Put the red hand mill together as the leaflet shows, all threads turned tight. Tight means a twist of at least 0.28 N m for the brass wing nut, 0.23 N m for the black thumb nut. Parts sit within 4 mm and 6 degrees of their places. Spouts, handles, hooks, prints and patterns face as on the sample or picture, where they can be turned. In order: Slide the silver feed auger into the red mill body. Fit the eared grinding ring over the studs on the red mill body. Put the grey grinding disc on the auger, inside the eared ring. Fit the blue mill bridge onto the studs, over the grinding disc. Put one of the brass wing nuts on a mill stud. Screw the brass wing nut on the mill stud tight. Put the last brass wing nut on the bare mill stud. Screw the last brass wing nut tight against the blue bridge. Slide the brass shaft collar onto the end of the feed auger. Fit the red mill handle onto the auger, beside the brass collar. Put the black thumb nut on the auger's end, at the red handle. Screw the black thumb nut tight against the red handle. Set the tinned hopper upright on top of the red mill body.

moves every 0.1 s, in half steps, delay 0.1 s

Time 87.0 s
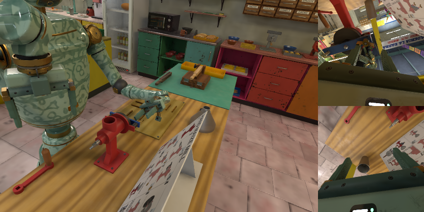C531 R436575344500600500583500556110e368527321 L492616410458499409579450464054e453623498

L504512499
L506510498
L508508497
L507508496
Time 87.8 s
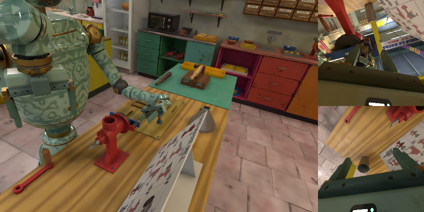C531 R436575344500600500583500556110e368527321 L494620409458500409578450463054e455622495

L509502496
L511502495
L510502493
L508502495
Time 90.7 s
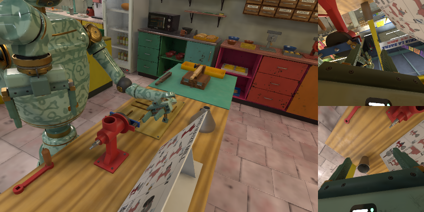C531 R436575344500600500583500556110e368527321 L500616410458500409578449464040e458620496

L447522525515500533500
L479508509529502562500
L498502501536502577500
L500502500537502579500
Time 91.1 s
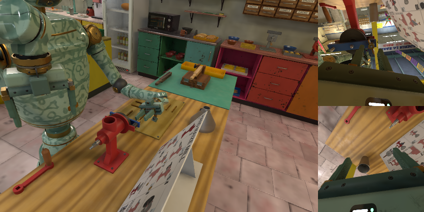C531 R436575344500600500583500556110e368527321 L491620414458500409589482459036e454622504

L498498501536502577500
L497498499532502572500
L490500485519500545500
L487498473507500515500
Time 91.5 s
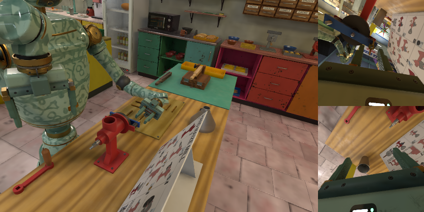C531 R436575344500600500583500556110e368527321 L491620414458500409582541461036e457620508

L485498474501500502500
L492498484
L496500493
hold
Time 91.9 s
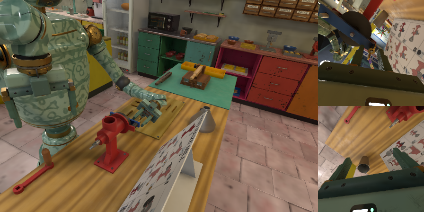C531 R436575344500600500583500556110e368527321 L489620409458500409581544462036e456621505

hold
L498498501500500500464
hold
L501500502
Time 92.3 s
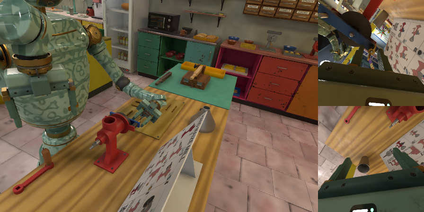C531 R436575344500600500583500556110e368527321 L489620409458500409581544463017e456621505

hold
hold
hold
L497498502492500484500
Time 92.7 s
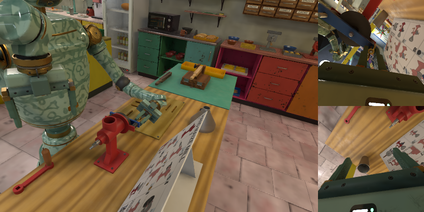C531 R436575344500600500583500556110e368527321 L489620409458500409581544462016e456621505

L497498502484500468500
L497498502482500462500
L497498502483500463500
L498498501483500463500
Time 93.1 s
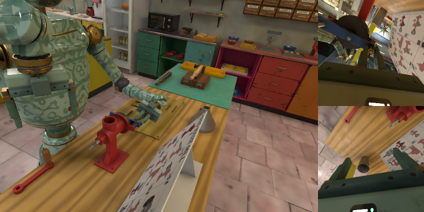C531 R436575344500600500583500556110e368527321 L489620409458500409589521459016e455622503

L498498501482500462500
L497498502482500462500
L498498504482500464500
L498498504482500464500
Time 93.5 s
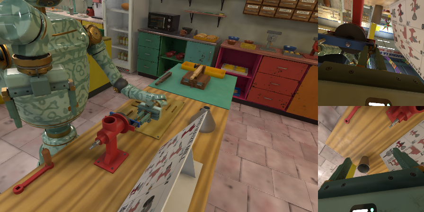C531 R436575344500600500583500556110e368527321 L489620408458500409590491458016e453623501

L498498504482500462500
L499498503482500462500
L499498503482500462500
L499498503482500462500
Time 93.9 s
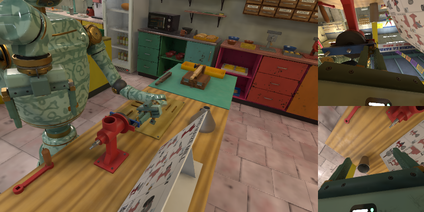C531 R436575344500600500583500556110e368527321 L489620408458500409583460461016e452624498

L499498503482500464500
L499498503482500464500
L499498503483500463500
L499498503483500463500
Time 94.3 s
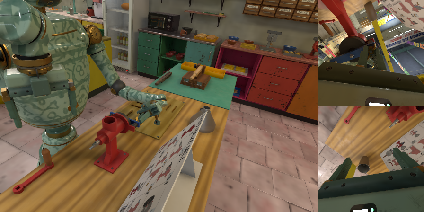C531 R436575344500600500583500556110e368527321 L489620408458500409568434468016e450624496

L499498503482500464500
L499498503482498464500
L499498503482498464500
L499498503483500463500
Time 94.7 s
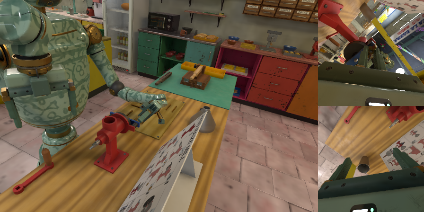C531 R436575344500600500583500556110e368527321 L488620408458500409550417477016e449625494

L499498503483500463500
L499498503482500464500
L499498503480500463500e491502482
L499498503482500464500
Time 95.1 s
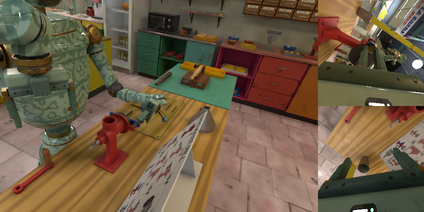C531 R436575344500600500583500556110e368527321 L488620408458500409521403490016e447625491

L499498503482500464500
L499498503482500464500
L499498503482500464500
L499498503482500464500
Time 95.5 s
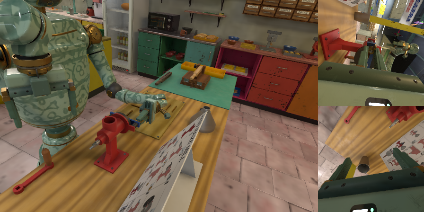C531 R436575344500600500583500556110e368527321 L488620408457500409493400503016e446625488

L501498504482498464500
L501498504483498463500
L501498504483500466500
L501498504489500479500
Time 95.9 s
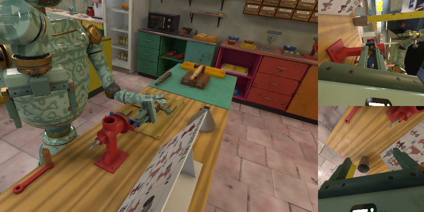C531 R436575344500600500583500556110e368527321 L488620408458500409466407516016e445625486

hold
hold
L499498503500500500500
L498500501500500500522
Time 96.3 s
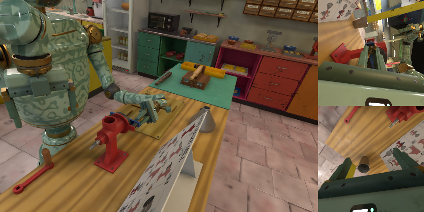C531 R436575344500600500583500556110e368527321 L488620408458500409460410519016e444625485

hold
hold
hold
L501498504
L512498526
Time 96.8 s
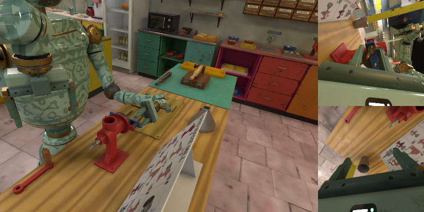C531 R436575344500600500583500556110e368527321 L488620409458500409460410519038e444626486

L521500546
L516500535
hold
hold
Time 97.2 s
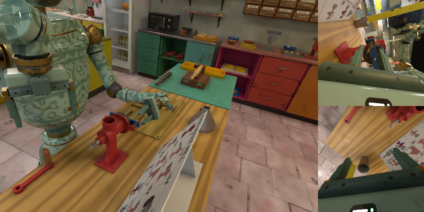C531 R436575344500600500583500556110e368527321 L491620415458500409460410519038e447625490

hold
hold
hold
L498498501518500538500
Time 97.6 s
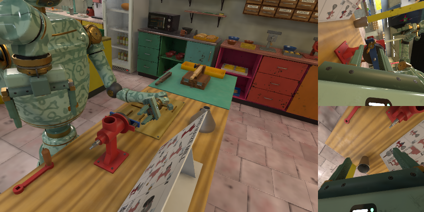C531 R436575344500600500583500556110e368527321 L491620415458500409460410519038e447625490

L498498501536502577500e510498522
L499500503542502590500
L500500500542500590500
L500500500542500590500
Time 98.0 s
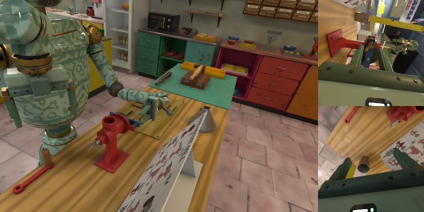C531 R436575344500600500583500556110e368527321 L491620415458500409513401494038e449625496

L498500501542502590500
L498500501542502590500
L500500500543500591500
L500498500543500591500
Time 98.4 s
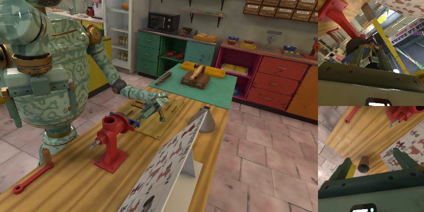C531 R436575344500600500583500556110e368527321 L491620415458500409571438467038e453623503

L500498500542502590500
L501498502541502588500
L499500503543502591500
L498500501543502591500
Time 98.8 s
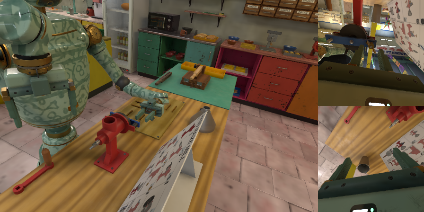C531 R436575344500600500583500556110e368527321 L492620415458500409590509458038e457620509

L500498500540502584500
L498498501524500551500
L496500498509500518500
L488500477
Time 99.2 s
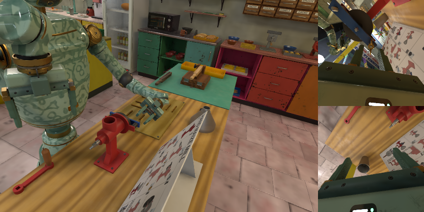C531 R436575344500600500583500556110e368527321 L491620415458500409573560466038e460618512

L481498460
L483498466
L491498482
L496498493
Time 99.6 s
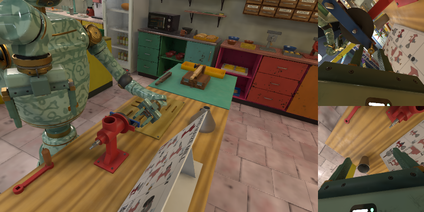C531 R436575344500600500583500556110e368527321 L488620408457500410573560466038e459619508

hold
L500500500
L500500500500500500462
hold
hold
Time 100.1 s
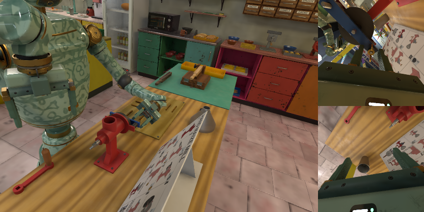C531 R436575344500600500583500556110e368527321 L488620408458500409573560466038e459619507

hold
hold
hold
L498498501492500484500
L498498501485500469500
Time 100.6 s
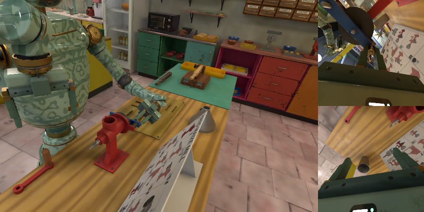C531 R436575344500600500583500556110e368527321 L488620408458500409575555465017e459619507

L498498501482500464500
L498498501482498464500
L498498501483498463500
L498498501483500463500
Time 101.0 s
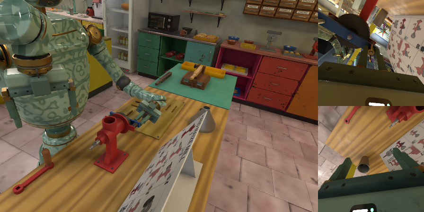C531 R436575344500600500583500556110e368527321 L488620408458500409587528460017e457621505

L498498501482500464500
L498498501482500464500
L498498501484500465500
L499498503484500465500
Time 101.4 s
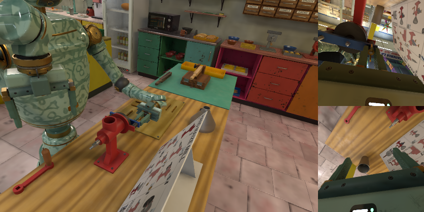C531 R436575344500600500583500556110e368527321 L488620408458500409591498458017e455622503

L499498503482500464500
L499498503482500464500
L499498503483500463500
L499498503483500463500
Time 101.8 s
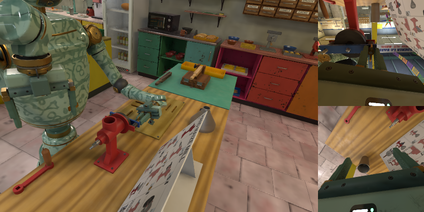C531 R436575344500600500583500556110e368527321 L488620408458500409586468460017e453623500

L499498503483500466500
L499500503483500466500
L499500503484498465500
L499500503484498465500
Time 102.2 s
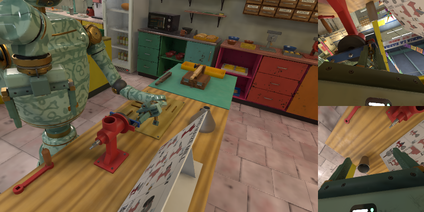C531 R436575344500600500583500556110e368527321 L488620408458500409573441466016e452624498

L499500503483500463500
L499500503483500463500
L499500503484500465500
L499500503483500466500
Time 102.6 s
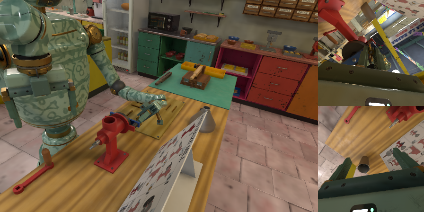C531 R436575344500600500583500556110e368527321 L488620408458500409554420475016e450624496

L499500503482500464500
L499500503483500463500
L499500503483498463500
L499500503484498465500
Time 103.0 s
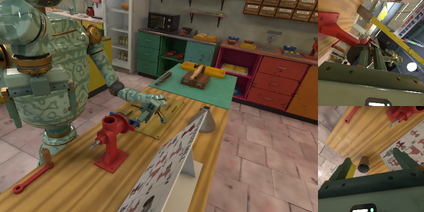C531 R436575344500600500583500556110e368527321 L488620408458500409529405486016e449625494

L499500503484500465500
L499500503482500464500
L499500503482500464500
L499500503484500465500
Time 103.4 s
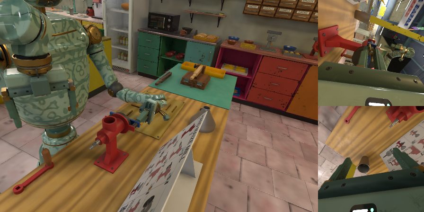C531 R436575344500600500583500556110e368527321 L488620408458500409502400499016e448625491

L499500503484500465500
L499500503483500463500e489502483
L499500503482500464500
L499500503484500468500
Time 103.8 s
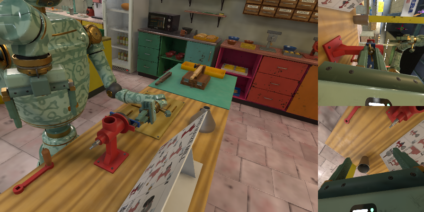C531 R436575344500600500583500556110e368527321 L488620408457500410475404512016e446625488

L499500503490500480500
hold
hold
L498500501500500500500
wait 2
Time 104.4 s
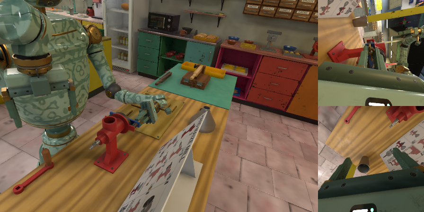C531 R436575344500600500583500556110e368527321 L488620408457500410466407516016e446625487

hold
L498500501500500500540
L498500501500500500540
L500498500501500502535
hold
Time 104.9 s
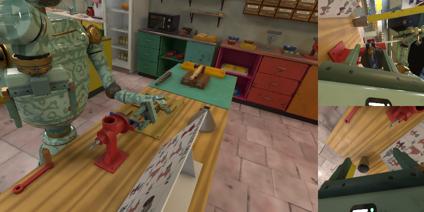C531 R436575344500600500583500556110e368527321 L488620408457500410466407516059e446625487

L500498500501500504500
L499498503515500533500
L499500503533500569500
L499500503541500588500
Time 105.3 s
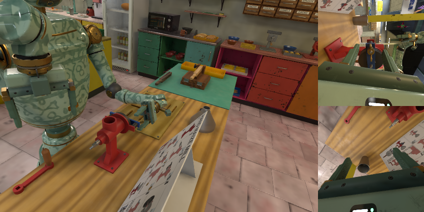C531 R436575344500600500583500556110e368527321 L488620408458500409492400504059e447625490

L498500501544500593500
L498500501544502593500
L500500500544502593500
L500498500544500593500
